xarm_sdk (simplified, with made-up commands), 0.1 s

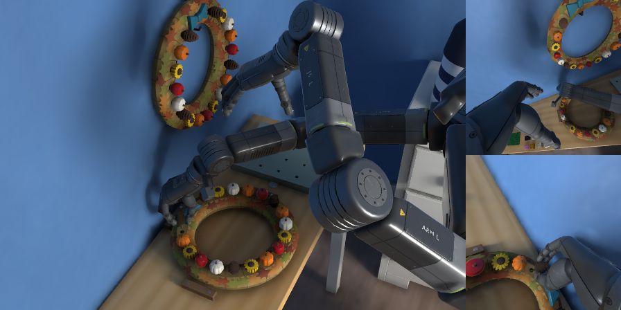R 716 -25 95, 0 0 -100, 97 26 0, 20, tips 15 27 124, 24 62 126, 7 64 125, -10 42 56, -22 42 51. L 500 -12 481, 0 0 -100, -100 0 0, 96, tips 15 12 123, 21 -106 124, 4 -106 125, -13 -107 122, -28 -104 102. Base. Camera 315 853 1139, 21 -72 -66, -97 -23 -5
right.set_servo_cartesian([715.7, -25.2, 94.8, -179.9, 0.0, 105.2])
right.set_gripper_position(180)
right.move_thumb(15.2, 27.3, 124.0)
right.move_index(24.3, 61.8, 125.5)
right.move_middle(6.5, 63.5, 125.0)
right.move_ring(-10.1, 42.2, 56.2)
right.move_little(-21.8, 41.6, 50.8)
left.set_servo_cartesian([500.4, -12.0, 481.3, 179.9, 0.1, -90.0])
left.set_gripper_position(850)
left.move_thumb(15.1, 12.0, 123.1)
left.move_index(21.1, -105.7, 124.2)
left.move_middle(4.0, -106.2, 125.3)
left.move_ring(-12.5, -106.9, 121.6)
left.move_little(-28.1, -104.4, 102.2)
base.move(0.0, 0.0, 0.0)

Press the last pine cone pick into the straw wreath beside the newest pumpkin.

right.set_servo_cartesian([715.1, -23.1, 91.3, -179.9, 0.0, 105.2])
right.set_gripper_position(50)
right.move_thumb(17.8, 54.2, 114.3)
right.move_index(21.5, 47.2, 120.4)
right.move_middle(5.8, 50.7, 119.0)
right.move_ring(-10.6, 41.7, 56.8)
right.move_little(-21.5, 41.6, 50.7)
base.move(0.0, -0.1, 0.0)
